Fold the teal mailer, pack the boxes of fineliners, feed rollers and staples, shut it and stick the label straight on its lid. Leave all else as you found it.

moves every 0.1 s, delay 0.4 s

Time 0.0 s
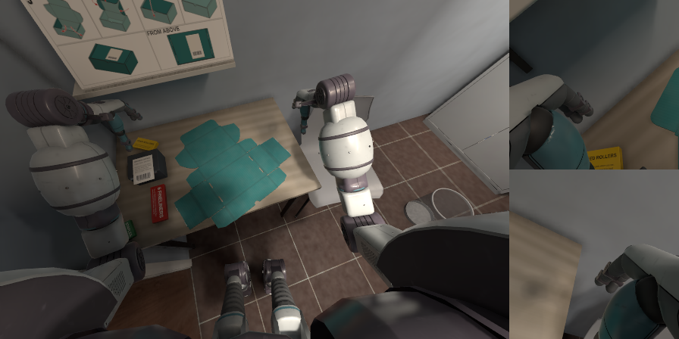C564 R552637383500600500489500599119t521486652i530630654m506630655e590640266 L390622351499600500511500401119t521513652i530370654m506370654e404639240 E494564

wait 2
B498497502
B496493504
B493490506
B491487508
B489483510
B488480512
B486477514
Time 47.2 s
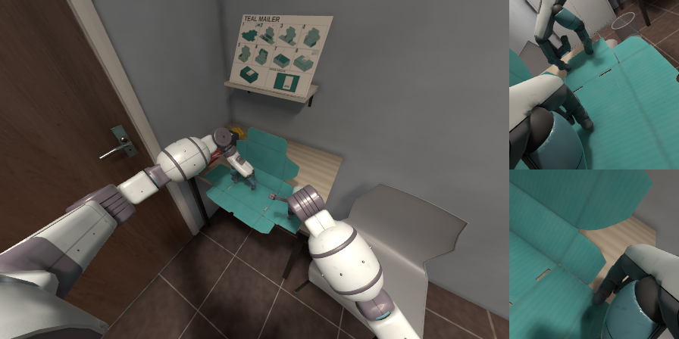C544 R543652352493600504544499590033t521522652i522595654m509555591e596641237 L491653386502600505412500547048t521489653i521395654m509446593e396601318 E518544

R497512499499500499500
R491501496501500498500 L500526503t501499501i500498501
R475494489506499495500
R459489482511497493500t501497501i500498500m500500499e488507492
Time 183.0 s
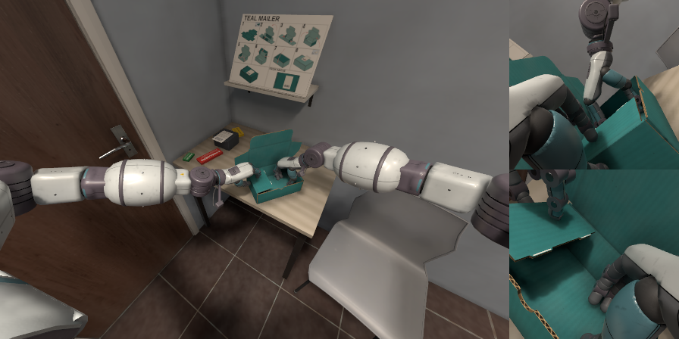C544 R539652394499600501432499574041t520529652i529590654m506590654e624561291 L502638380539581545424555466019t521471652i523418654m509445586e362567308 E518544

L499510512493497510500m500500504e512474521
L499512512492496512500i500502500m500500503e516472523
L501512508491496514500t500496500i501503500e520470526
L502511507490496515500m500500502
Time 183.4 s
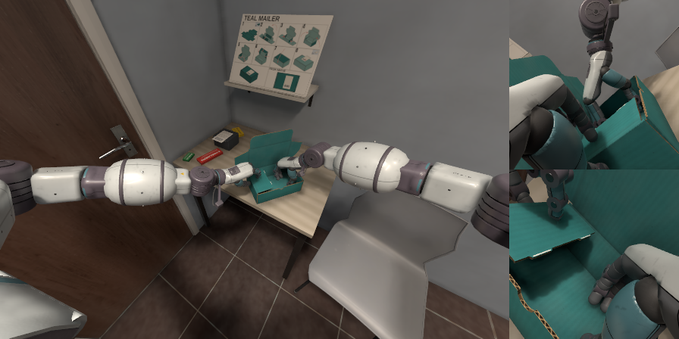C544 R539652394499600501432499574041t520529652i529591654m506590654e624561291 L502638380538582544424554465018t521470653i523417654m509445583e362566309 E518544

L503513507489496516500i500503500
L503512508489495516500
L503512508490495517500
L503511508490495517500t501497499
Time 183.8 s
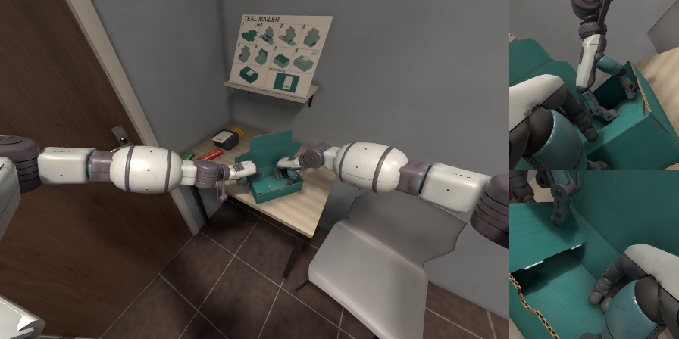C544 R539652394499600501432498573041t520529652i529591654m506589654e623561291 L501641382523590537418539458016t521468653i523418654m509445587e368555318 E518544

L503511508489496516500t501494499i501504499
L502511508489496516500e539478522
L502512507490496516500t502492499i501505499m500500499e535491518
L502510505493496512500t501491498i500504499e524499512
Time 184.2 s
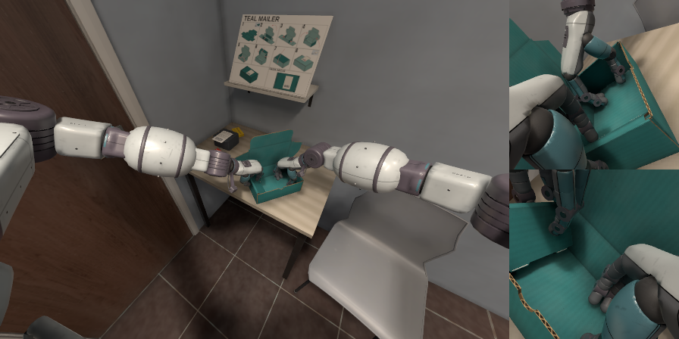C544 R539652394499600501432498573041t520529652i529591654m506589654e623561291 L501644382502597525415515449015t521468653i523419654m509446588e379541330 E518544

L501507505t502490498i500504499
L499506504499499502500t502489497i500504499m500500499
Lt503488497i500505499m500500499
Lt503487497i501506499m500500498
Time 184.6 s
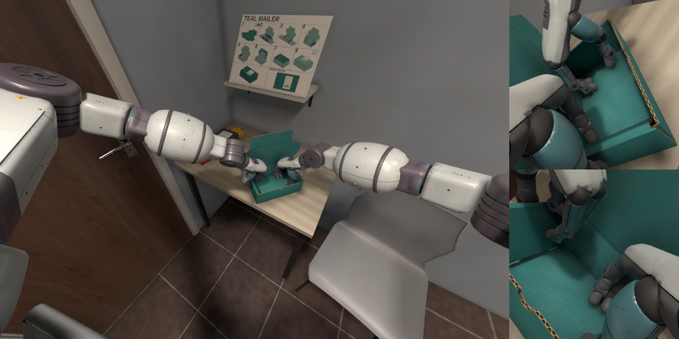C544 R539652394499600501432498574041t520529652i529591654m506589654e623561291 L501647383480597511417490445013t520467653i524422653m509445588e394532338 E518544

Li501506499
Lt503486497i501506498m500500498
Lt504484497i501507498
Lt504483496i501508498
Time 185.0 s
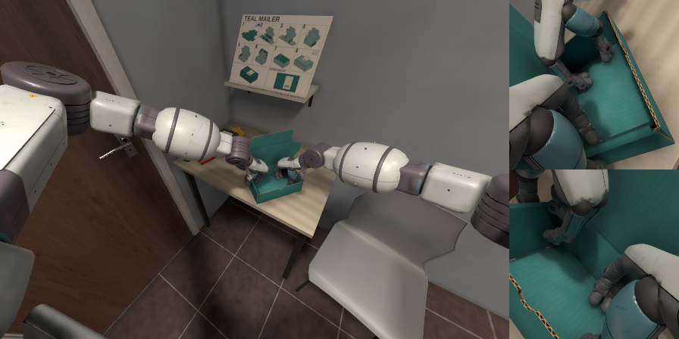C544 R539652394499600501432498574041t520529652i529591654m506589654e624561291 L501647383475597508418484444010t520466652i524424653m509446587e397532340 E518544

Lt504483496
L500505504t504482495i501508497
L499505504t504481495i501509497m500500499
L499505504t505480495i502510497
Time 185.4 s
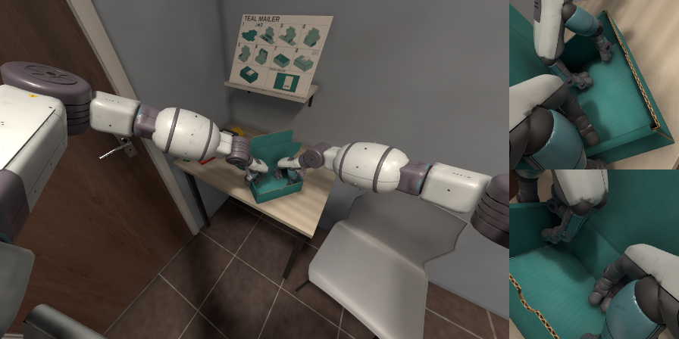C544 R539652394499600501432498574041t520529652i529591654m506589654e624561291 L501647383475597508419484444008t520465652i524426652m509446585e397532340 E518544

L499505504i502511497
L498505504t505479494i502512496
Li502513495m500500499
Lt505478493i502515494
hold
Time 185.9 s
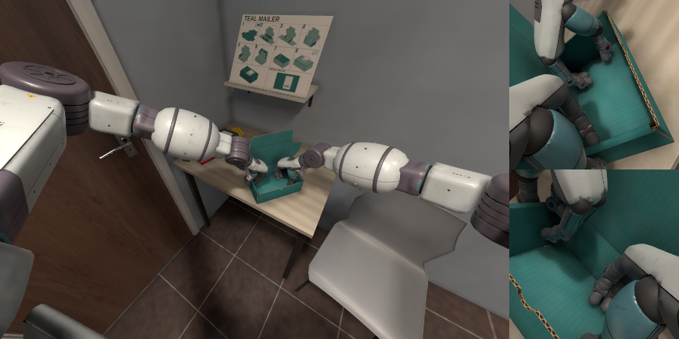C544 R539652394499600501432498573041t520529652i529591654m506589654e624561291 L501647383476597508418484444007t520463652i525426653m509446584e396532339 E518544

Lt505477492i502516494m500499499
hold
L499505504t506475492i503517494m500499499
Li503518493m500500499
Lt506474491i503519493
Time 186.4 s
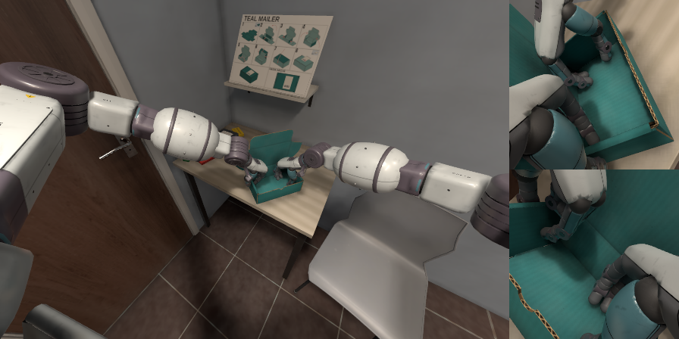C544 R539652394499600501432498573041t520529652i529591654m506589654e623561291 L500647382476597508418484444006t521462652i524426653m509445583e396532339 E518544

Lt506473490i503520492m500500499
Lt505475491i503519493m500500499
L500505504502500496500t502489497i501509497
L500505504506502490500t500501500i500499500m500500501
L501506505504501494500m500500501
L503509507498499504500t501500500
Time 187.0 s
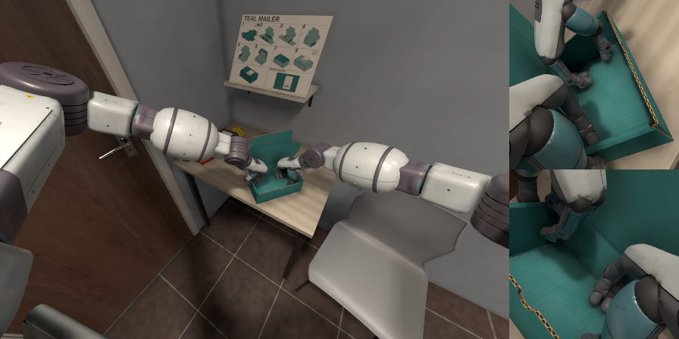C544 R539652394499600501432498573041t520529652i529591654m506589654e623561291 L500647382476597509418484445006t521462652i524426653m509445581e396532339 E518544

L506511508495497509500i500498500
L505512507495497508500t501499500i500498500e525491512
R501523499 L502513506497498505500t502499499i499495500
L499511506
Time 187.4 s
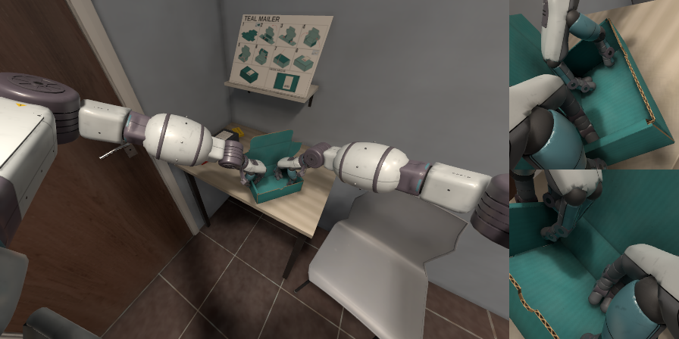C544 R539652394499600501432499574041t520529652i529591654m506589654e624561291 L501647382484598514416494446009t520465652i524426653m509445581e391536336 E518544

L499510505t503496498i499496500
R501522499 Lt502495499
Lt502497500i499493502m500501503
Lt502493500i500500501m500501510
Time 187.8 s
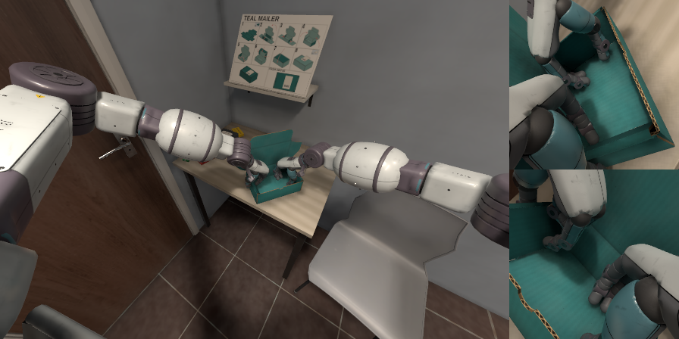C544 R538652394499600501432498573041t520529652i529591654m506589654e623561291 L502650383474596507419483444017t519471653i524423653m509445582e399533341 E518544

Lt503484498i502511498m500501506
Lt503475494i504523493m500499500
Lt504468490i505528490m500500496
Lt504467489i503521492m500500496
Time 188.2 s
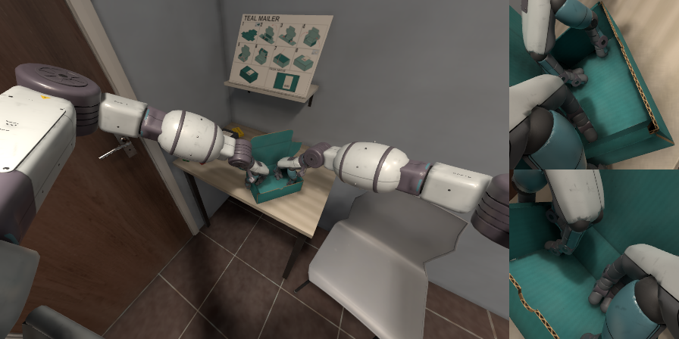C544 R539652394499600501432498573041t520529652i529591654m506589654e624561291 L502651383474596507419482444019t520471652i523417653m509445582e400533341 E518544

L501504504t504465489i503522492m500500496
L501504503t504466488i503520492m500500496
L500504503i503518493m500500496
L500504503t505467488m500500497
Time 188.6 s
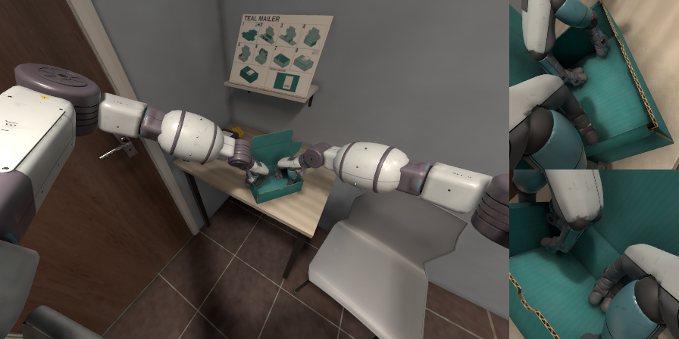C544 R539652394499600501432498574041t520529652i529591654m506589654e624561291 L501651383474596507419482444011t521467653i525426652m509445586e400533341 E518544

L500503503i502513494m500500497
L499503502m500500497
L499503502
L498502501
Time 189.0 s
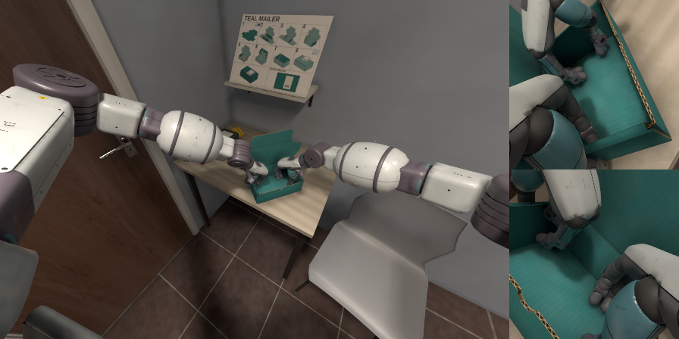C544 R539652394499600501432499574041t520529652i529590654m506589654e624561291 L501651383473596507419482444005t521464652i525432650m509445582e399533341 E518544

L498502501t504471489
Lm500502498
L498502502t505472489
hold
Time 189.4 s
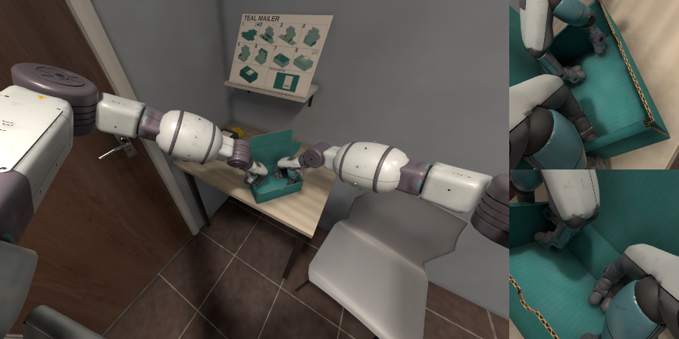C544 R539652393499600501432499573041t520529652i529590654m506589654e623561291 L500651382472596507419481444004t521462652i525433650m509442581e399533340 E518544

Lm500502499
hold
L498501502501499497500
L498499502502500496500
L498496502502500495500m500502499
L497494501503500494500
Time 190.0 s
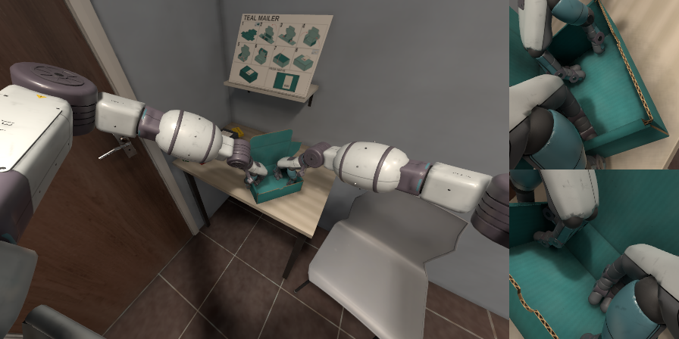C544 R538652393499600501432499573041t521529652i529590654m506589654e623561291 L499651382472596507419480445003t521460651i525432650m509441581e399533340 E518544

L497494502m500502499
Lt504473490i503515493
R503521499 Lm500502499
Lt504468488i503520492
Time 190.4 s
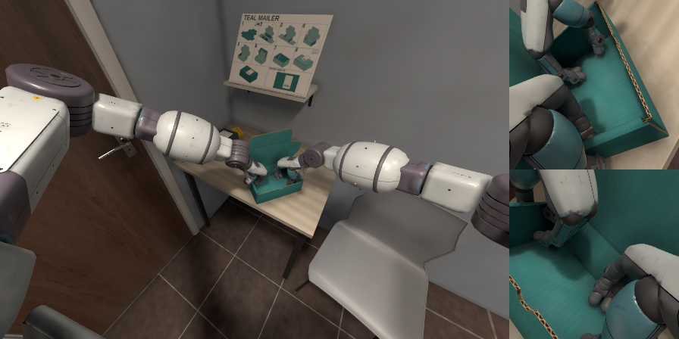C544 R538652393499600501432499573041t521528652i530590654m506589654e623561291 L499651381474596508418483445003t521460651i525433650m509440582e397533339 E518544

L499496503501499497500t504468489i503519493
L498496503503500493500t504473491i498512495
L498495503507502488500t504477493i493505498m500502499
L497494503509503485500t505479493i498503498
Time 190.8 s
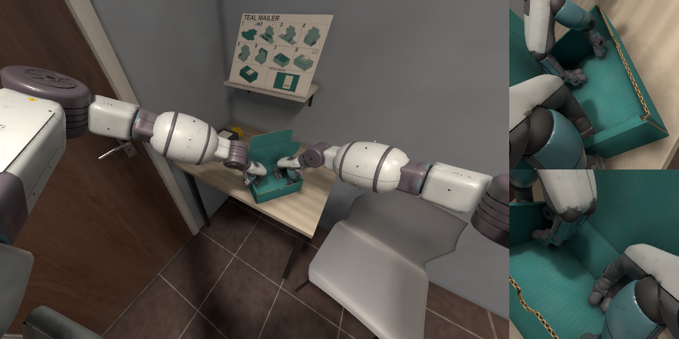C544 R538652393498600501432498573041t521529652i530591654m507589654e623561290 L499650381476597509418485445002t521460652i530435650m509439583e395534338 E518544

L497493502510503484500t505480494i500501500m500502499
L497494502508502487500t504480494i500499500m500502499
Li500498501
L499500503
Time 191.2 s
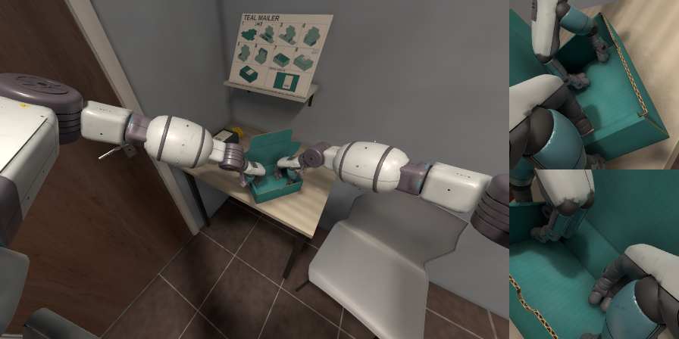C544 R538652393498600501432498573041t521529652i530591654m507590654e623561290 L500650381484598515416494446003t520462653i526438650m508439585e390536336 E518544

R502521499 L501502504501499497500t503482495m500502499
R502522499 Lt502484495i500502499
Lm500502499
Lt502485495i500501499m500502499
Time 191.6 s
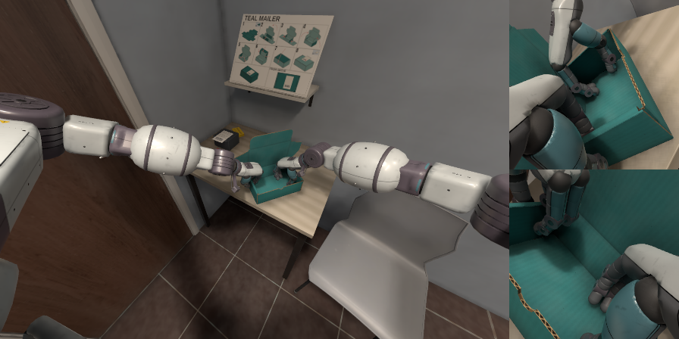C544 R539652394499600501432499573041t520529652i529591654m506590654e624561291 L500647381497597523414509449003t522460653i526435651m508439584e381542330 E518544

L503504504t502487496m500502499
L503507504t502488496i500499500m500502498
L502510504
L502512504t502488497i499498501
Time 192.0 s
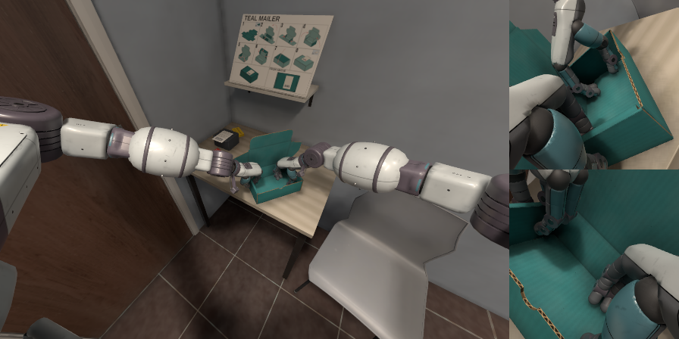C544 R539652394499600501432498573041t520529652i529591654m506589654e624561291 L499647381498597523415511449002t522460653i526434651m508441582e380544329 E518544

L502515504t501489497i499499501m501502499
L501517504
L501519504m500502499
R503523500 L501521504
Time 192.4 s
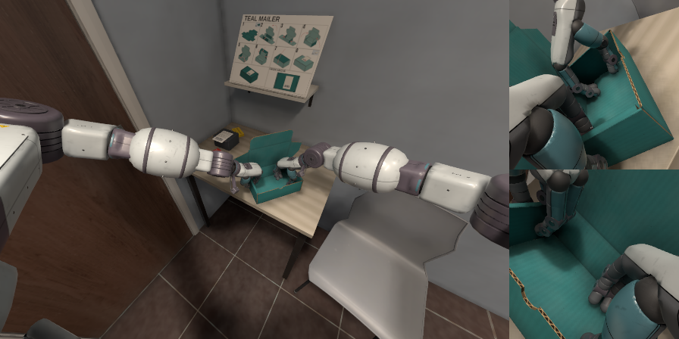C544 R539652394499600501432498573040t520530652i529591654m506590654e624561291 L500648382498597524415511449003t521461652i526434651m508442580e380545329 E518544

L501503504499500500500m500502501
L500503503
Lt503487498i500501500
hold
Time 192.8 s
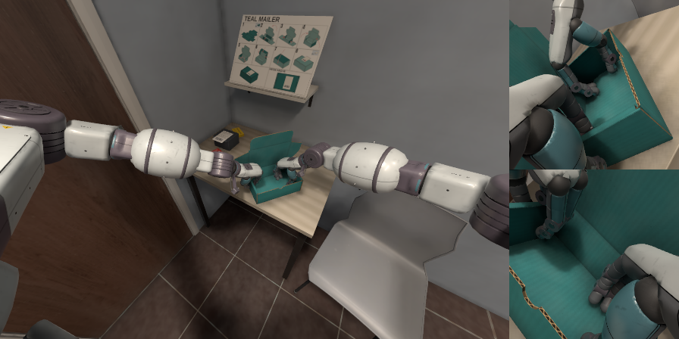C544 R539652394499600501432498573040t520530652i529592654m506590654e623561292 L500649382498597524415511449004t520462653i525433652m509442577e380545330 E518544

Lt502487497
hold
hold
R502523499
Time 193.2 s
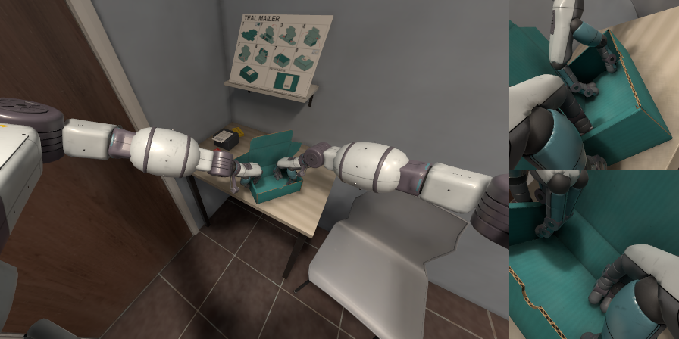C544 R539652394499600501432498573040t520530652i529592654m506589654e624561291 L500648382498597523415510449002t520461653i525433652m509444578e380544329 E518544

L503506505501499499500
L503508505
L503510505t503488497
L503513505
L501503504
hold
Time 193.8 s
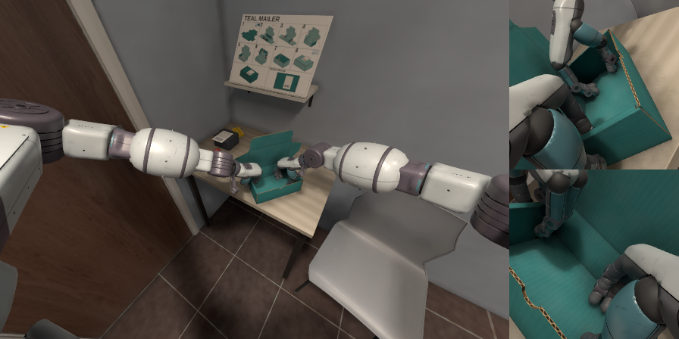C544 R539652394499600501432498573040t520530652i529592654m506589654e624561291 L500648382498597523415511448001t520461653i525434652m509444578e380545329 E518544

L502504504
Lt502487497i500502500
hold
hold
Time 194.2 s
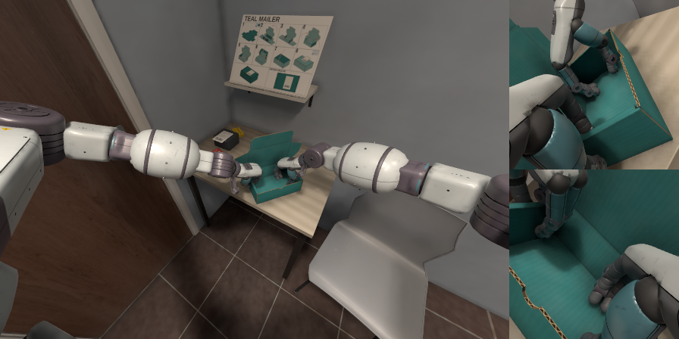C544 R539652394499600501432498573040t520530652i529592654m506589654e624561291 L500648382498597524415511448002t520461653i525434652m509444578e379546329 E518544

L503505504499500500500
L504506505
L504508505
L504511505499500500500i500501499
L503514505
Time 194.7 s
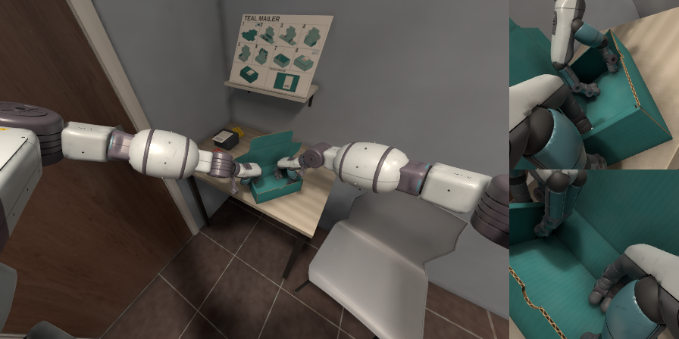C544 R539652394499600501432498573040t520530652i529591654m506589654e624561291 L500648381499597524415512448001t520460653i525434652m509444578e379546329 E518544

L503517505
L503519505
L503521504
R502524500 L502522504
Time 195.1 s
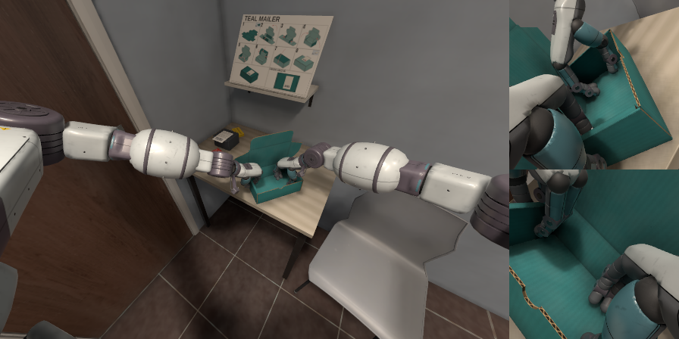C544 R539652394499600501432498573040t520530652i529592654m506589654e624561291 L500648382499597523415511448001t520461653i525435652m509444577e380546329 E518544

hold
hold
hold
hold
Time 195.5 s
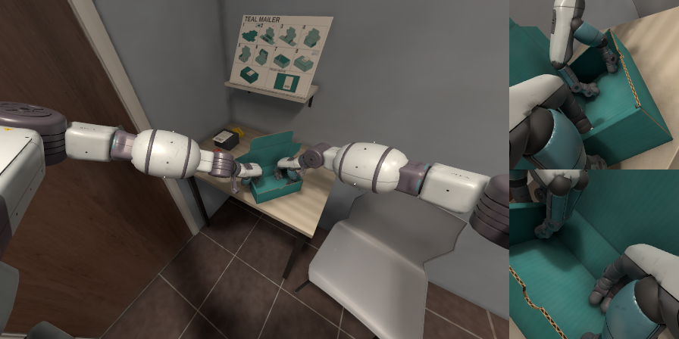C544 R539652394499600501432498574040t520530652i529592654m506589654e624561292 L500649383499597523415511448002t519462653i525435651m509443575e380547330 E518544

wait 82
R502524500498501500500 L502519503m500500503
R501522500494504497500 L500508498501500499500t503488497i500498501m500502504
R499520501490508494500 L498497494501500497500t502497498i498489502m500502509
R498518500487511491500 L498495495501500497500t503507500i497481503m500502511
R499516500484512488500t501498501i501501501 L499496499t502511500i497481502m500501513
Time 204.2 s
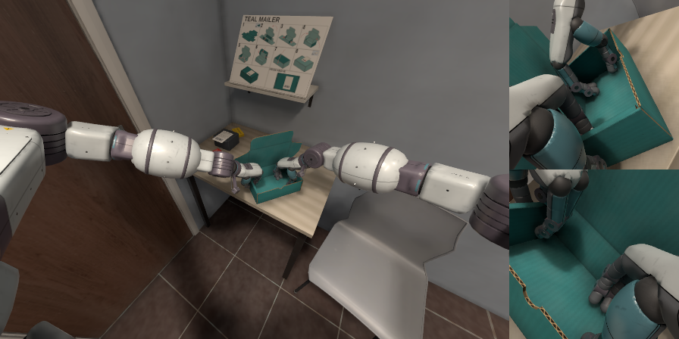C544 R539652394499600501432498574040t520530652i529592654m506589654e624561292 L500649383498597523415511448002t519462654i525435651m509443575e380546330 E518544

R499515501482513487500m498507501 L500499504t501511501
R499515502483512488500t500499500m498508501 L500499506t500506500m500500506
R500517501486508491500i501499501m497511501 L500500506t500502500
R501518500m497512501
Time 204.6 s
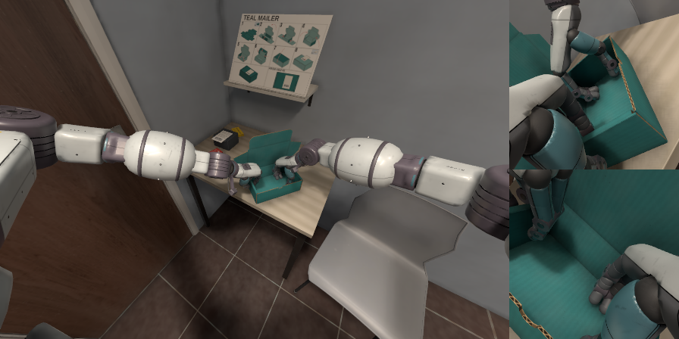C544 R537651393503600493441508580043t521526653i529592654m507586654e621558294 L499646379501597524415514449009t521463653i523421654m509446585e376547327 E518544

Ri501498502m497513501
Rm497514500
Ri502498501m497515500
Ri502498501m497517500
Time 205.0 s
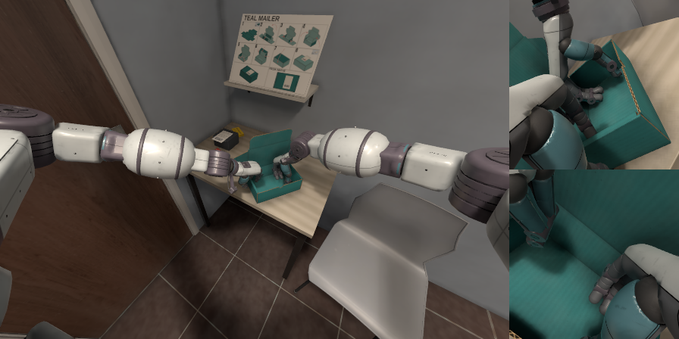C544 R536650393510597480453523585044t521524653i529593654m507585654e613553300 L499644380501597525415514449021t521471653i522413655m509446593e376546326 E518544

Rm497519501 L499505503
Ri503497501m496520501 L499506503
Rm496520501
Ri503496501m496521500
Rm497517500
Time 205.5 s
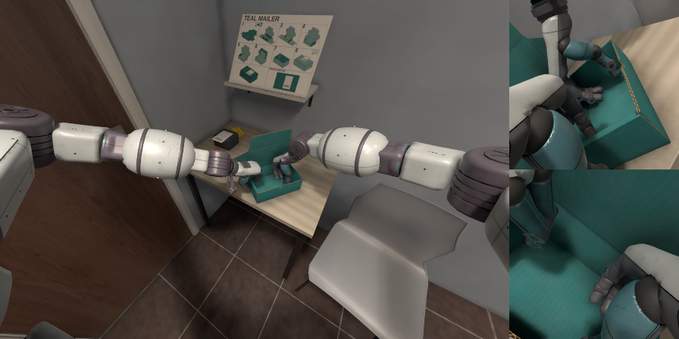C544 R536650393511597479453523585044t521524653i529593655m506585653e613553300 L499644380501597525415514449022t521471653i522413655m509446593e376546326 E518544

Rm497518500
L500499503500500500500t500501500i500499500
L501485503501500499500e496490498
Re487502508 L501472502501500498500e492484495
Rm497518499 L497465500501500497500e486482490
